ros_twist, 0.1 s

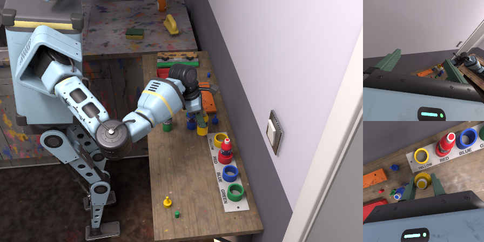R 481 -384 1029, 33 -9 -94, -25 -97 0, 38. L 473 211 1312, 68 -73 -11, -72 -68 13, 110. Base. Camera 178 -1293 1898, 18 72 -68, 97 -24 0

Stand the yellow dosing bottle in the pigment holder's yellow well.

right_twist: {linear: {x: 0.082, y: -0.021, z: -0.014}, angular: {x: 0.00, y: 0.00, z: 0.00}}
right_gripper: {position: 0.035}
left_twist: {linear: {x: 0.000, y: 0.000, z: 0.000}, angular: {x: 0.00, y: 0.00, z: 0.00}}
left_gripper: {position: 0.110}
cmd_vel: {linear: {x: 0.000, y: 0.000}, angular: {z: 0.00}}
